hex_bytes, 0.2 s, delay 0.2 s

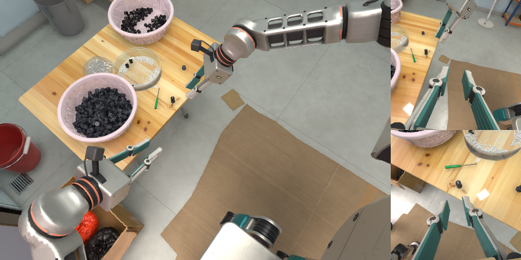R -14 741 475, -53 85 -5, -4 4 100, 27. L -116 616 217, 51 54 67, 80 0 -61, 28. Camera 1383, 0 92 40, 100 0 0

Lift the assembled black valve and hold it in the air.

8048037FD800800800CF77FE7FC7FA800800800CE8
